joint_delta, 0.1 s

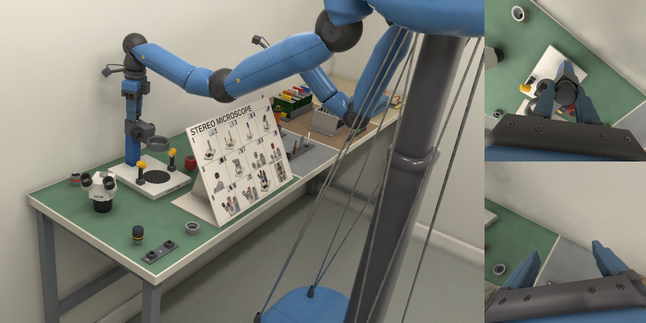R joints -10 5 125 0 -80 150, 578 -125 279, 75 14 -64, 47 -80 38, 94. L joints 9 47 58 0 -105 -163, 679 309 203, 0 0 -100, 43 -90 0, 37. Torso joints 740. Base. Camera -456 1371 857, 49 -74 -46, -80 -59 11

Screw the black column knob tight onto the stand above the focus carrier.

R499500500499500500500 L501499502500498499515 B500500500
